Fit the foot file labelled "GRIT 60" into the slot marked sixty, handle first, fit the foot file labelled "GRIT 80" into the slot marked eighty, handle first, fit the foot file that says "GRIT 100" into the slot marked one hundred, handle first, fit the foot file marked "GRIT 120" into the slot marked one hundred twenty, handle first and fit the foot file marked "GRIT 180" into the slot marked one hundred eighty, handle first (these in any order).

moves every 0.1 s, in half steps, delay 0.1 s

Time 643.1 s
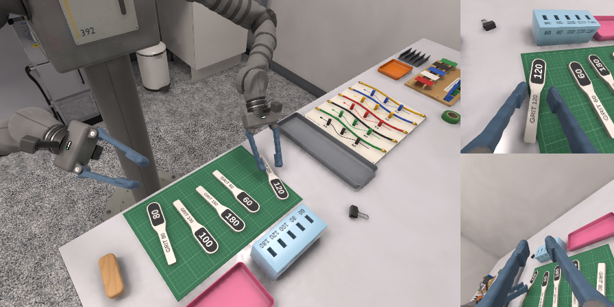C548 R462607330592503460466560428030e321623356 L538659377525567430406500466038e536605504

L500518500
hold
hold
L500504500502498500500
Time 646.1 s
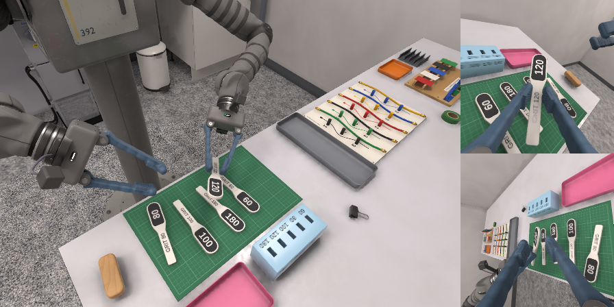C548 R471609328583555506458570442030e335589326 L498636355486535407402479507018e533613495

R494534499535488491500 L415460457476524510500
R495530497527494491500 L437468468482518509500
R497522497 L463482482
L480490493
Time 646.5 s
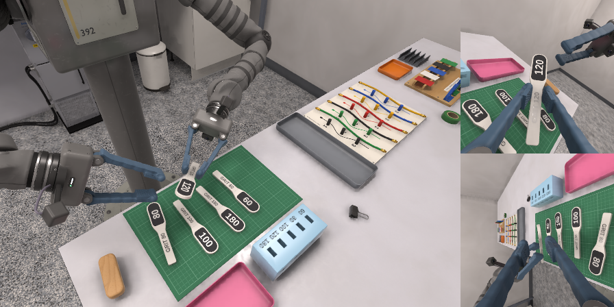C548 R470614328584549524465582454030e334592328 L483629347471520406406476524018e531616487

R500504500504500499500
hold
hold
hold
R507506502
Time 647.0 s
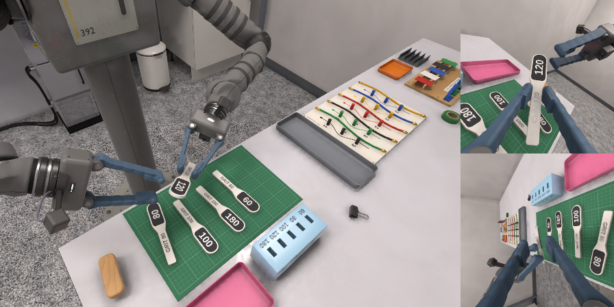C548 R470615328584548525466583456030e334594328 L481628347469518407407475526018e531616486

R518514506
R533524510500498502500
R545532514
R545530516501496504500
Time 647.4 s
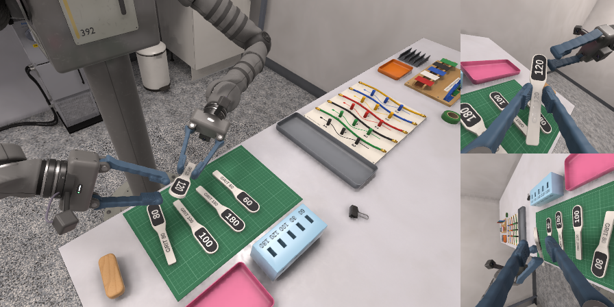C548 R472617329584548525466583456030e336595328 L481628347469518407407475526018e531616486

R538524513
R525514508
hold
hold
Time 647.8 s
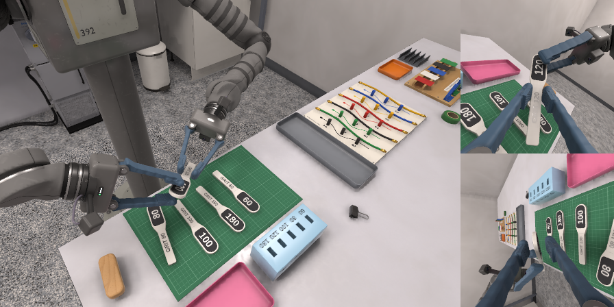C548 R479621331583549527465583456030e343598327 L481628347469518407407475526018e531616486

hold
hold
R500500500500500500470
hold
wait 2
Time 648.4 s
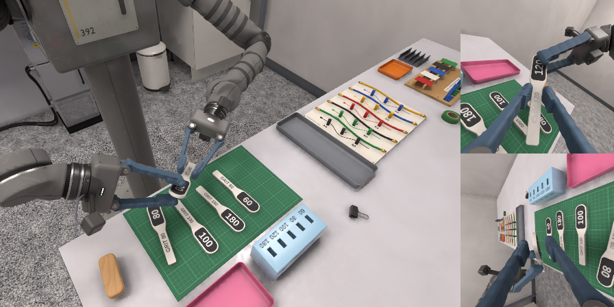C548 R479621331583549527465583456029e343599327 L481628347469518407407475526018e531616486

hold
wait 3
L500500500500500500519
hold
hold
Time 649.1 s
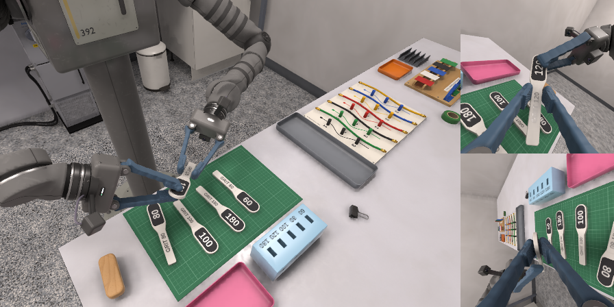C548 R479621331583549527465583456007e343599327 L481628347469518407407475526018e531616486

hold
hold
hold
R500502498 L502494501
R499506496 L506486507
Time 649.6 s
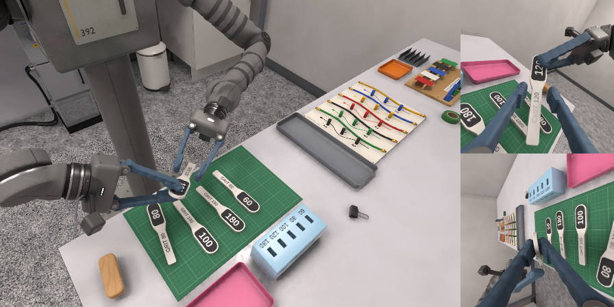C548 R479621331583549527465583456007e343599327 L481628347469518407407475526038e531616486

R506508492494504501500 L503476520
R518508491487506505500 L496468536
R535500493477510508500 L482468552
R554490493468514512500 L466478564
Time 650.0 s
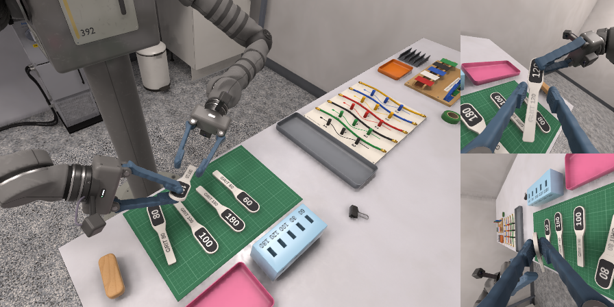C548 R480623330583551525464581454007e344599327 L481625349469518407407475526038e532614488

R566482494460518514500 L458488564e478524553
R575476494456520515500 L460494555
R579472493454520513500 L470498538
R581470492454522513500
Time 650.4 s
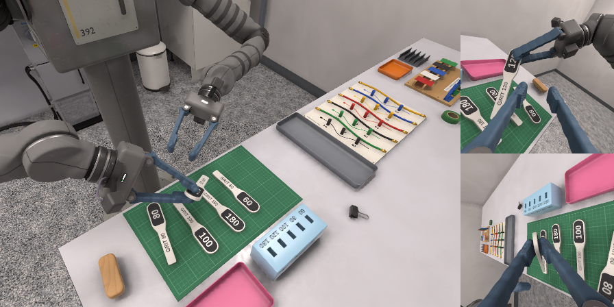C548 R489621329580559509455569443007e354596324 L476622358470518407406475526038e530617496

R581470492452522514500
R581468492452522516500
R579468493452522516500
R579468495452520516500
